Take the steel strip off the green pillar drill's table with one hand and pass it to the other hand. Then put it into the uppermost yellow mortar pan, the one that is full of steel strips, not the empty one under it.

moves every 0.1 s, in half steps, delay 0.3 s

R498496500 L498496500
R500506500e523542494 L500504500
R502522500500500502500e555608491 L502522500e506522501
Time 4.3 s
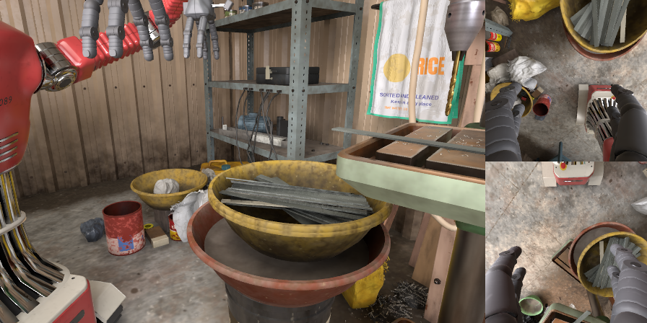C517 R462493369500600500522500598126t518426647i518574647m482574647r482426647e410451308 L474489481500600500478500402126t518574647i518426647m482426647r482574647e424467534

R504542500e573650497 L504540500500500502500e508538503
R502544500e558632501 L500542500e508542503
R496528500e530576499 L496528502e504538502
R492510501500500498500e512532497 L492512501500500498500e502524502
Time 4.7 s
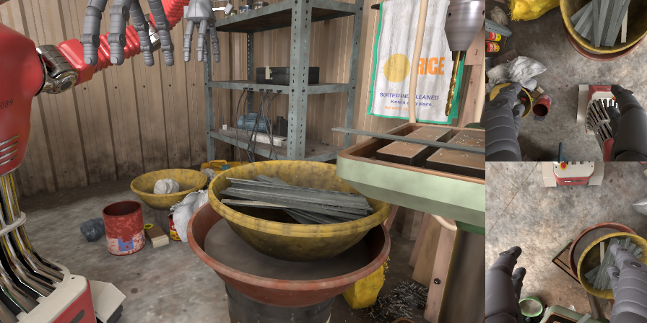C517 R463498369499600500522500598126t518426647i518574647m482574647r482426647e420470307 L475494480499600500478500402126t518574647i518426647m482426647r482574647e425472534

R496498502500500498500 L494498501500500498500e500510502
L494492499e498500502
Le498496500
R500502500
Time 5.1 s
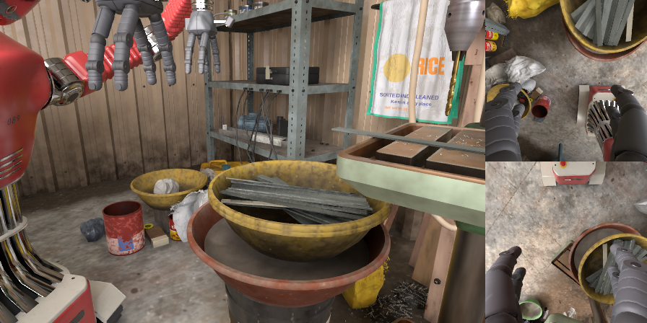C517 R462502369500600500522500598126t518426647i518574647m482574647r482426647e424479307 L474498481500600500478500402126t518574647i518426647m482426647r482574647e425477535

R498498500
R507496495502502496500t500503500i500497500m500497500r500503500e493494491
R526498482509508493500t500507500i500493500m500493500r500507500e484490478
R545498470517514490500t500510500i500490500m500490500r500510500e473490463
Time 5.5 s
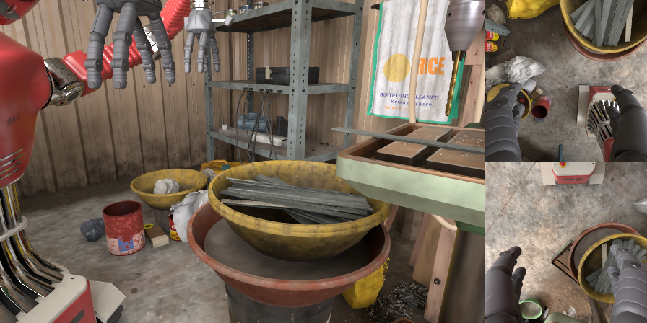C517 R462502369500600500522500598126t518426647i518574647m482574647r482426647e424479307 L474498481500600500478500402126t518574647i518426647m482426647r482574647e425477535

R560502463525516486500t500511500i500490500m500490500r500510500e472498457
R568500462528518483500t500509500i500490500m500490500r500510500e474510457
R570502462528520481500t500507500i500489500m500489500r500511500
R569504466528520483500t500505500i500489500m500489500r500511500
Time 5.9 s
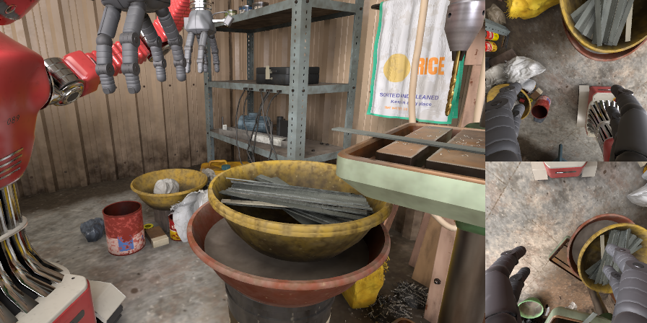C517 R471502365507599511529487595111t518436647i518564647m482564647r482436647e419477301 L474498481500600500478500402126t518574647i518426647m482426647r482574647e425476535

R569502468528520483500t500505500i500489500m500489500r500511500
R569504474528520483500t500506500i500489500m500489500r500511500
R570504476528520481500t500507500i500489500m500489500r500511500
R570508480528520481500t500508500i500489500m500489500r500511500
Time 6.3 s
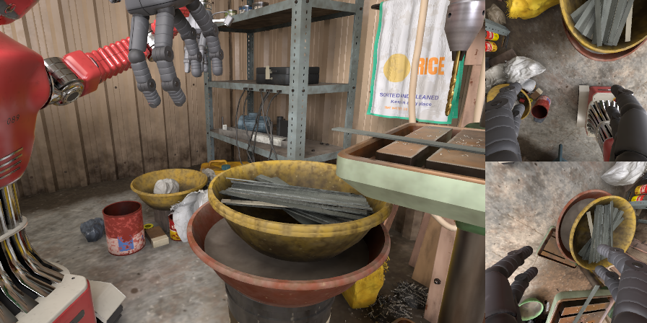C517 R486503358522593529539465585090t518445647i518551647m482551647r482449647e417484294 L474498480500600500478500402126t518574647i518426647m482426647r482574647e425476535

R570508484528520481500t500508500i500489500m500489500r500511500
R569508490528520483500t500509500i500495500m500495500r500505500
R569508496528520483500t500509500i500495500m500495500r500505500
R572512503528520481500t500509500
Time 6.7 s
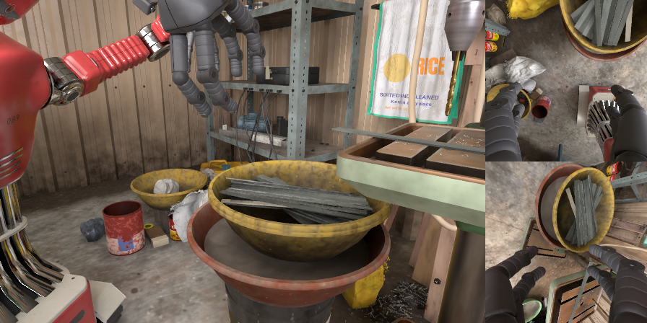C517 R502505354538582543545443569068t518454647i518538647m482538647r482462647e416492291 L474498481500600500478500402126t518574647i518426647m482426647r482574647e425476535

R570514507528520481500t500505500
R563514510526518484500t500505500
R549510511521514488500t500506499i500490498m500490498r500510498
R531504509513510491500t500502500i500499500m500499500r500501500
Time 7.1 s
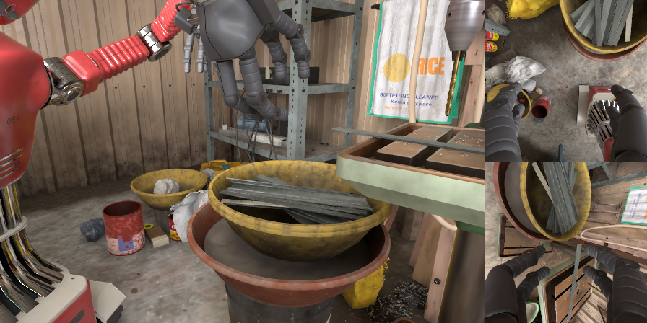C517 R518507355554567551545426549054t518464647i518534647m482534647r482466647e418501292 L474498481500600500478500402126t518574647i518426647m482426647r482574647e425476535

hold
Rt500499500
Ri500502500m500502500
hold
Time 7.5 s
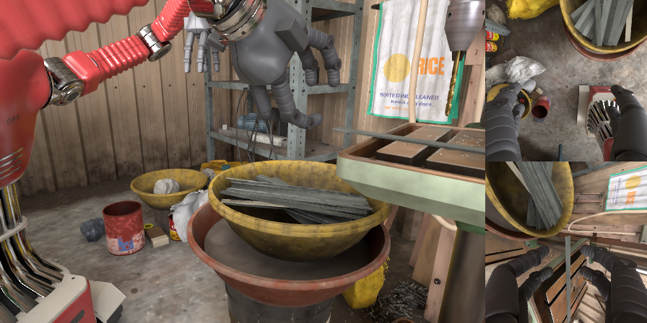C517 R526509356562558553544418538047t518467647i518531647m482531647r482469647e420505294 L474498480500600500478500402126t518574647i518426647m482426647r482574647e425476535

hold
hold
R498494502
hold
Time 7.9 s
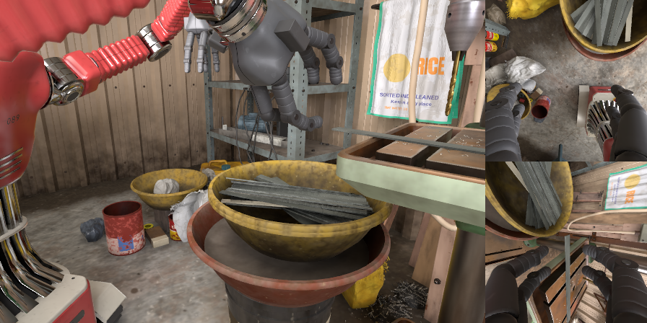C517 R525509356562558553544418538049t518467647i518533647m482533647r482468647e419505293 L474498480500600500478500402126t518574647i518426647m482426647r482574647e425476535

R498494502
hold
hold
R508510505507500491500t500503500i500496500m500496500r500504500e493516491 Lt500496500i500504500m500504500r500496500
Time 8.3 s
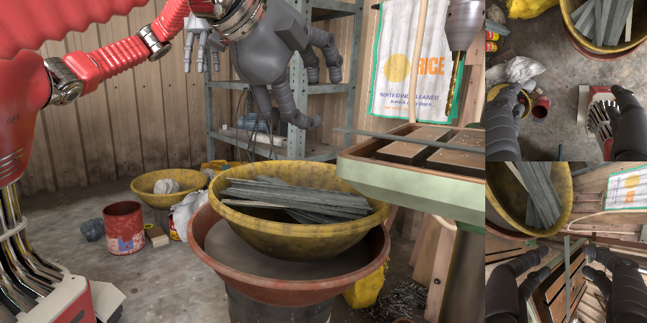C517 R525509356562558553544418538049t518467647i518533647m482533647r482468647e420505294 L474498480500600500478500402126t518574647i518426647m482426647r482574647e425476535

R517526510516500481500t500507500i500493500m500493500r500508500 Lt500493500i500507500m500507500r500493500
R525542514522500476500t500510500i500490500m500490500r500511500 Lt500490500i500510500m500510500r500490500
R530544521525500472500t500507500i500495500m500495500r500506500 Lt500490500i500510500m500510500r500490500
R538544524525500470500t500505500i500495500m500495500r500506500 Lt500491500i500511500m500511500r500489500
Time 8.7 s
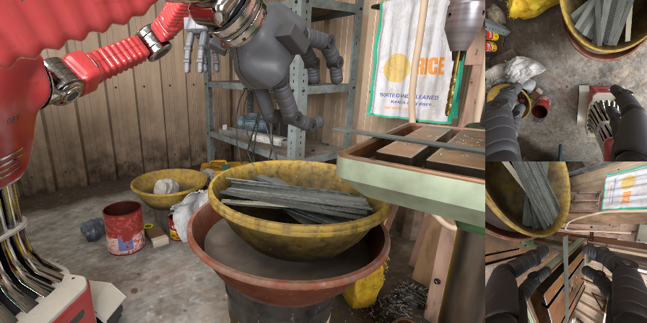C517 R527511357565551556539414533044t518470647i518530647m482530647r482470647e419509292 L474498481500600500478500402125t518570647i518430647m482430647r482570647e425477535

R542542526525500470500t500503499i500495498m500495498r500506498 Lt500493500i500511500m500511500r500489500
R542534526521502474500t500513495i500480493m500480493r500521492 Lt500495500i500511500m500511500r500489500
R540520524516502481500t500502500i500498500m500498500r500501500 Lt500495500i500511500m500511500r500489500
R532504521509500489500t500507498i500491497m500491497r500510497 Lt500494500i500511500m500511500r500489500
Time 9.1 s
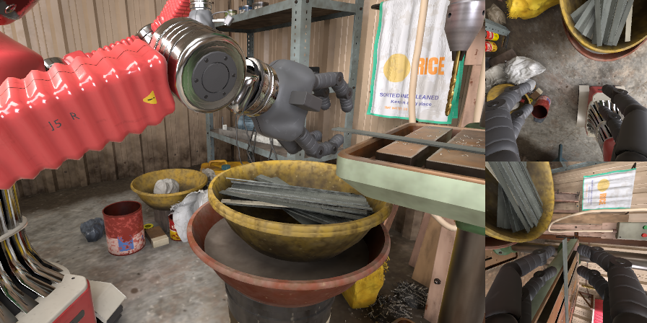C517 R535520362573526563520404517029t518478646i518523646m482523646r482479647e419525296 L474498481500600500478500402100t518558647i518443647m482443647r482557647e425477535

R525502516505500494500t500495503i500508504m500508504r500490504 Lt500493500i500511500m500511500r500489500
R513500509 Lt500492500i500511500m500511500r500489500
Rt500495502 Lt500491500i500512500m500512500r500488500
R498496500500500498500i500503501m500503501 Lt500491500i500511500m500511500r500489500
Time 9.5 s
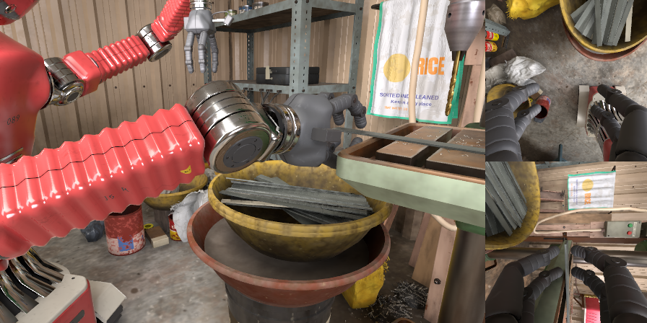C517 R543523367575514564511401509013t518484645i518514644m482514644r482488644e422532304 L474498481500600500478500402080t518551647i518456647m482456647r482544647e425477535

Ri500501500m500501500 Lt500491500i500505500m500505500r500495500
R498496500 Lt500491500i500504500m500504500r500496500
Lt500490500
Lt500495500
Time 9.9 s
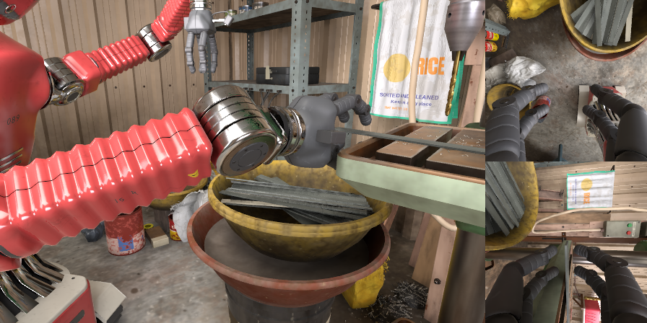C517 R543524367575514564510401509024t518480647i518520647m482520647r482480647e422533305 L474498481500600500478500402057t518541647i518468647m482468647r482532647e425477535

L498494500t500499500i500502500m500502500r500498500
R498494502 Lt500498500i500501500m500501500r500499500
hold
L498496502
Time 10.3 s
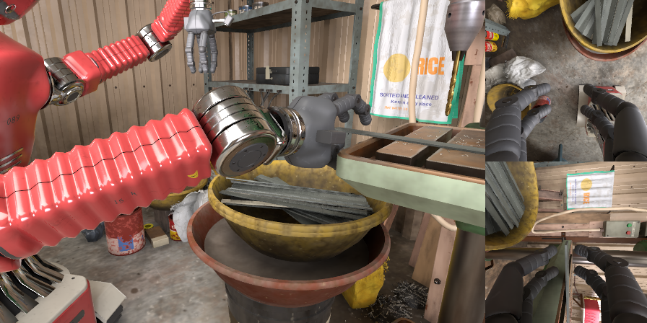C517 R543523367575514564510401509024t518480647i518520647m482520647r482480647e422533305 L474498481500600500478500402048t518533647i518469647m482469647r482531647e425476535

hold
hold
Rt500504500i500496500m500496500r500504500
Rt500505500i500495500m500495500r500505500
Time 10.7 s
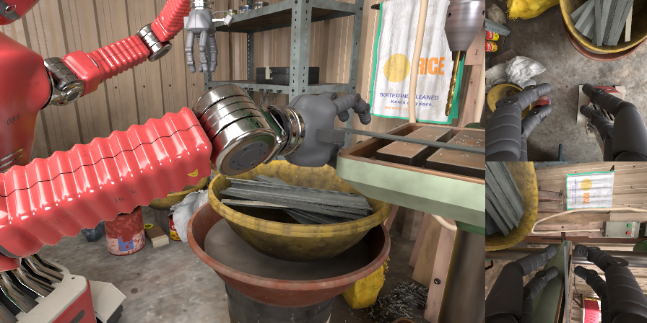C517 R543523367575514564510401509024t518480647i518520647m482520647r482480647e422533305 L474498481500600500478500402045t518531647i518470647m482470647r482530647e425476535

Rt500505500i500495500m500495500r500506500
Rt500505500i500494500m500494500r500506500
Rt500505500i500494500m500494500r500506500
Rt500505500i500494500m500494500r500506500
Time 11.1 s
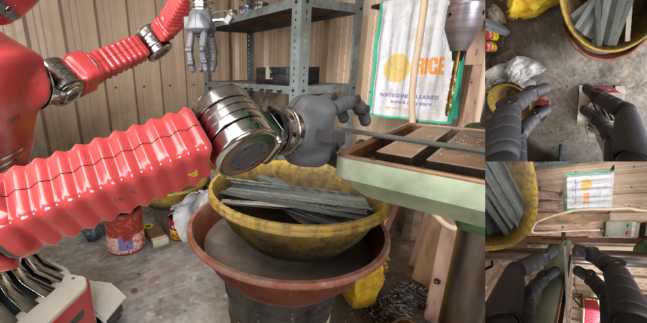C517 R543523367575514564510401509016t518484647i518516647m482516647r482484647e422533305 L474498481500600500478500402045t518531647i518470647m482470647r482530647e425476535

Rt500505500i500494500m500494500r500506500
Rt500505500i500494500m500494500r500506500
Rt500505500i500494500m500494500r500506500
Rt500505498i500491496m500491496r500509496
